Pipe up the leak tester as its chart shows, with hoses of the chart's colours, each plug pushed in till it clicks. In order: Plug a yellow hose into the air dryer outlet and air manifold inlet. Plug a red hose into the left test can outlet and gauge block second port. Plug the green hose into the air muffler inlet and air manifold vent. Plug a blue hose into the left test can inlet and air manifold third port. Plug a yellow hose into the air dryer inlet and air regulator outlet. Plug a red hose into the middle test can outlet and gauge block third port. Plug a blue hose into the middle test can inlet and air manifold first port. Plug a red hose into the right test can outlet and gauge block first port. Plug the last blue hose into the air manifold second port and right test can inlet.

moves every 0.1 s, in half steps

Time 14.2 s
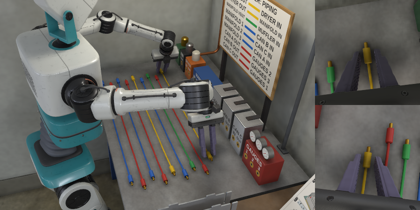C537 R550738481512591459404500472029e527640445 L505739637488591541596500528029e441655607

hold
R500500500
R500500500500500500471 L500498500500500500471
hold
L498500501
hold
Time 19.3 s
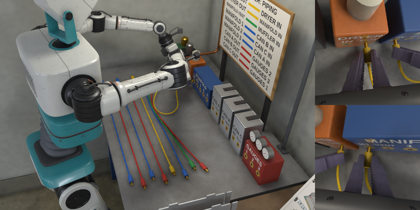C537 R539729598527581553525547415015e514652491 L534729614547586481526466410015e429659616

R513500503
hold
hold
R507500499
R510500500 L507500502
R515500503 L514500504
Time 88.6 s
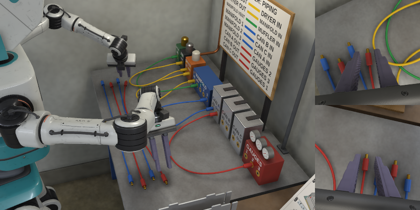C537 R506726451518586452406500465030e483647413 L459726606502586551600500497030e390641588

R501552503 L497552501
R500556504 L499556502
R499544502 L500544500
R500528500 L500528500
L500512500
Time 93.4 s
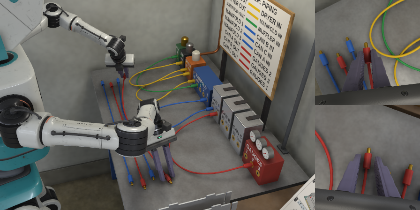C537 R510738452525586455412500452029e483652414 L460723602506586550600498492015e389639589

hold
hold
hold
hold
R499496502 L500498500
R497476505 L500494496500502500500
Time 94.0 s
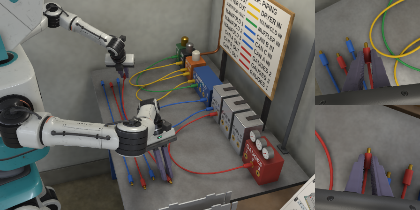C537 R510738452525586455412500452015e483652414 L460723602506586550600498492015e389639589

R499454513500498500500 L500490493498504499500
R505436524500490500500 L501486491498506496500
R508428533497482501500 L501482487498508496500
R515442537497474501500 L502478485498508496500
R522462538496468502500 L502474480496510495500
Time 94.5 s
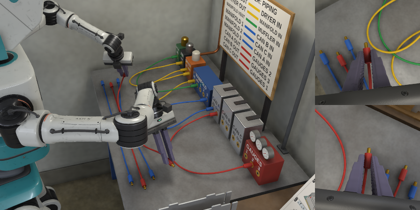C537 R511722459530585457419499441015e483645416 L460719599511587548599495486015e385637591

R524470538496464502500 L503470479496512495500
R524470538497464501500 L501468479496512495500
R523470537498466499500 L502470478496512495500
R522470538497466501500 L502470478497512494500
R522470538497466501500 L502472478497512494500
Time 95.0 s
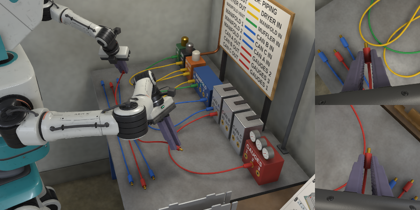C537 R518714470542585467444496418015e483640419 L460711593521588543596489475015e379633593

R522470538497466501500 L502472480496512495500e481482505
R522470538497466501500 L503476483498510496500
R521472536497468501500 L501480487498508496500
R518478529497474501500 L501486491
R513484522498482499500 L501490494498504499500
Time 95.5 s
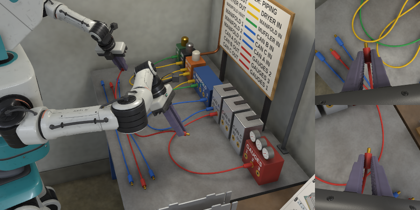C537 R524706479549584478471493405015e482637420 L461704589528588539593484467015e375630594

R507492511500490500500
hold
L500500500
R498500499
B501500499
B510500490
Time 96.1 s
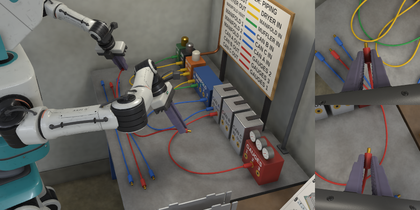C537 R524705481550584480475493403015e482636420 L461704588529588538593484466015e375630595

B525499476
R504504500 B540499462
R507506499 L507504499 B550498453
R504502497 B553498449
B550498451
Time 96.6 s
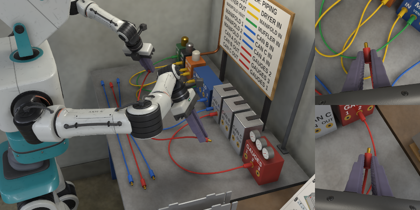C537 R544705467547584473461493408015e494636413 L498704582534588534587484453015e413630601

B542498459
B529499471
R496498501 B513499486
R495496503 L493496502
hold
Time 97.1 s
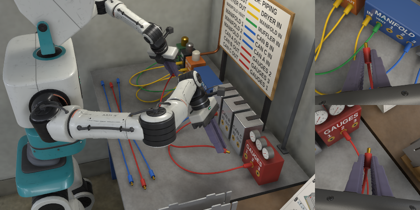C537 R556705456544584469453493412015e500636407 L520704576537588530582485445015e438630602

hold
hold
hold
hold
hold
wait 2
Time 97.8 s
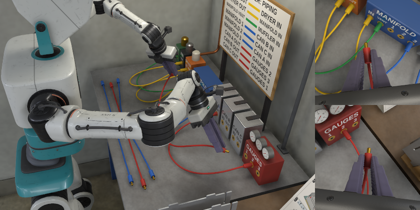C537 R555705456544584469453493412015e500636407 L519704576537588530582484445015e437630602

hold
R507504498500494500500 L513504479498506499500
R514508494498486501500 L527510454497514497500
R522514488498478501500 L542516429497520495500
R527516485498472501500 L551518413496524493500e545510463
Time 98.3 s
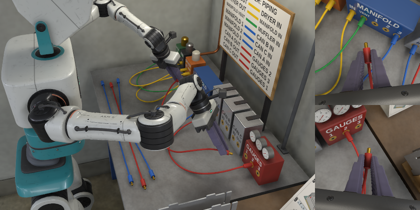C537 R559707454547584473464491407015e499637405 L526706564542587524575481436015e442632599

R529518486498468501500 L553520407495526494500e543510461
R532518485496468501500 L554520405493528494500e541516460
R532518485495468503500 L554520405494528492500e542520456
R529518486495468503500 L554518405494526492500e541522454
R529518486498468501500 L554518405494526492500e537524455
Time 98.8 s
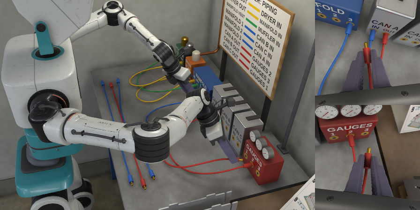C537 R567713450552584486495486401015e497639397 L541712538551585508555474421015e454636586

R529518486498468501500 L554518405494528492500e535526452
R529518486496468501500 L554518405493528494500
R529522486496468501500 L554520405493528494500
R531532488498472501500 L553524407494526492500
R531544493498476501500 L550530417494524492500e526536441
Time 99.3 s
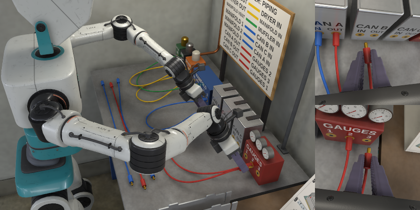C537 R576720447553585498524483404015e495643391 L555718512556582490532467411015e464645571

R525550499498486501500 L543544448495516494500
R520548504 L532554483
R520532508 L529544502501502498500
R525512508 L528526511
R525502508 L527510508
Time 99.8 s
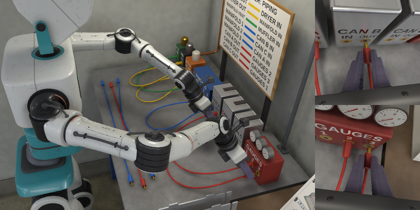C537 R583729448552585499528483405015e497648396 L564729508556581486526466410015e467655560

R521500506 L523504507
R511500503501500498500 L513500504
hold
hold
R515500505 L515500505
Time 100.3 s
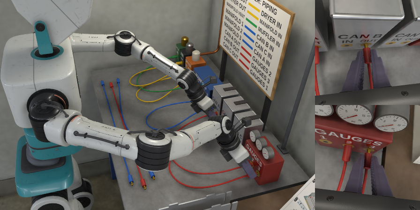C537 R584729449552585500528483406015e498648398 L566729509556582486527466410015e467656558

R523500507 L523500507
R525500508500500500500 L527500508
R529500509 L531500509499500498500
R529500509
R519498506 L519500506
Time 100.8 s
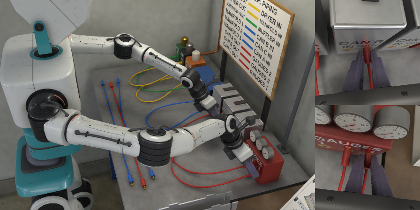C537 R586729449550586499528483406015e499649402 L568729509554583485527466410015e468658554

R508498502 L508500502
R496498499 L496500499
R494498498 L494500498
hold
hold
R496498499500500500510 L496498499500500500510
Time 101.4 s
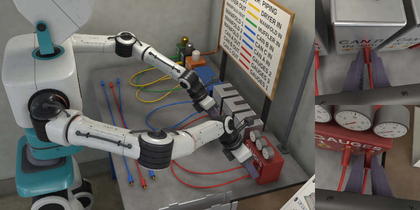C537 R586729449552585500528483406015e499649400 L568729509557581485526465410015e467657557

R496498499500500500508 L496498499500500500508
hold
hold
hold
R500500500
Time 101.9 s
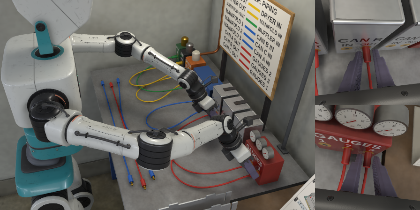C537 R585729449552585500528483406023e498649399 L568729509557581485526465410023e467657558

R498498499 L498498501
R490482499 L487480502e499476518
R478466497500502500500 L471460506499498502500
R460454500500508500500 L449454524501492502500
R446454500502516501500 L432462544503484505500
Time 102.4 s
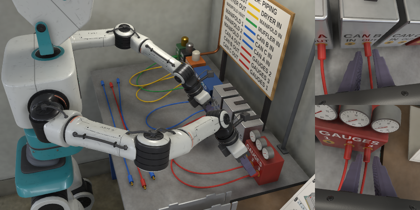C537 R580722449552585498525483405023e497645395 L561722511556582487529466411023e466650566

R439474502504524501500 L422480564502476507500
R438496504504530501507e497486497 L419498574502472509506e470466566
R438506506504532501500e501490504 L418506578502470509500e467472561
R438504504504532501500 L417506580503468509500e467478553
R438504504504532501500 L417506580503468511500e467482548
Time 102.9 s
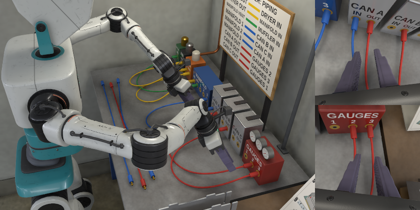C537 R563719450550585488499487401030e496642393 L539720531552585503553470421029e457641584

R438504506504532501500 L418504578503470511500e462484551
R438506506506534502500 L417506580503470509500e460488549
R438506506506534502500 L416506579503468509500e459492546
R438508506504532501500 L416506579503468511500e458490542
R438508506504532501500 L416508579503468511500e457490539
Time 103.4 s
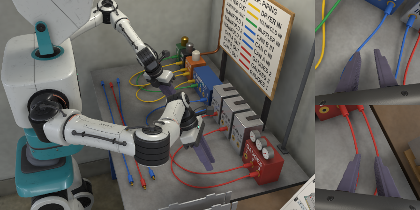C537 R546721452545586477468491406030e497642397 L516721552542589519576477439029e445637597

R436506506504532501500 L416508579503468509500
R436506506504532501500 L416508579503468509500
R438508506504532499500 L414508576503470509500
R438510506504534499500 L414508576503470509500e446502534
R436508506504532501500 L416510577503468509500e442498533
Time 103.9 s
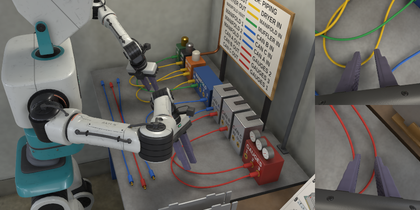C537 R528723453537587468440496420030e499644402 L493723574528591531592484463029e430637609

R436508506504532501500 L416510577503468509500
R435510508506532502500 L415510575503470511500
R435510508506534502500e506510523 L415508575503470509500
R435510508504534501500e507490525 L415508575503470509500
R437508508504532499500e506490529 L415508575503470509500
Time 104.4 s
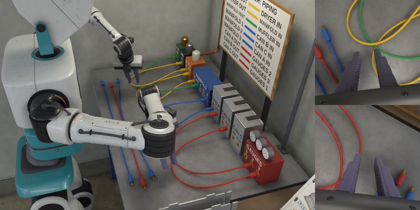C537 R510725455525589462418498442030e501646408 L469725595510592539599493491029e410640617

R437508508504532499500e505500525 L415510573503468509500
R438510506504530501500e504498520 L418508569503470509500
R450508506504524501500e503490518 L433506557504476507500
R465504506504518501500e501492511 L449506543503482505500
R482502503502510501500e501498504 L474502524501490502500
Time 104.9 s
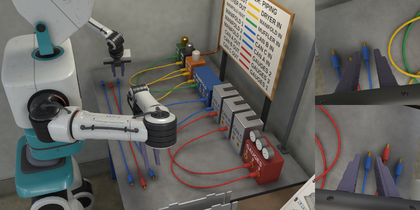C537 R495727457516591461407501464030e502645414 L450727612494591541599499516029e391645620

Re501498504
Le504500501
R500502500
hold
L500498500
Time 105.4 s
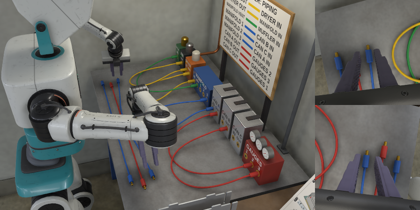C537 R494727457515591460406500466030e502645414 L449727613493591541599500517029e390646620

hold
R502508501 L502508501
R501522502 L502522501
R501534502 L502534501
R499544502499502502500 L502542501
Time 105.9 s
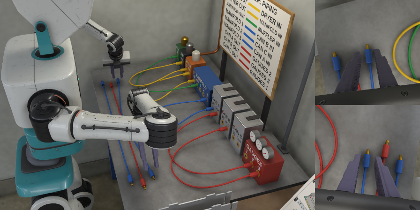C537 R495732458515591460406500466030e503647415 L449732613493591542599500517029e392647620

R500542500 L502542501
R500530500 L500530500
R502516501 L500516500500500500500
hold
hold
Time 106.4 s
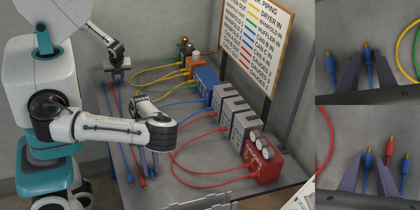C537 R495739458514591460406499466030e503651416 L449739613493591542599500517029e394648620

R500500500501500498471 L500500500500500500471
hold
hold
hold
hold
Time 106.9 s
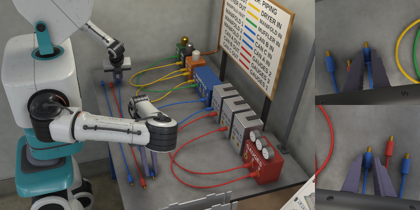C537 R495739458515591460406500466015e503651416 L449739613493591542599500517015e394648620

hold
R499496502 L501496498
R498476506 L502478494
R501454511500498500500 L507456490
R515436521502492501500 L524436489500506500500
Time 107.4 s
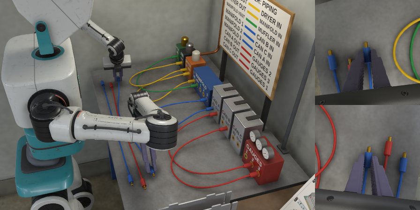C537 R495733459515591460406501466015e503648417 L450734612493591542599500517015e394647620

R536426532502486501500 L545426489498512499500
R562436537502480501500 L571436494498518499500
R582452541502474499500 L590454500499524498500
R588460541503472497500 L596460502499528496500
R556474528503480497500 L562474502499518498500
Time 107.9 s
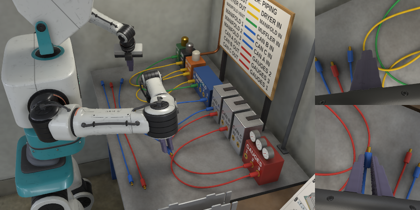C537 R512718469522591466415501448015e503639419 L470718610502591541600498498000e403642619

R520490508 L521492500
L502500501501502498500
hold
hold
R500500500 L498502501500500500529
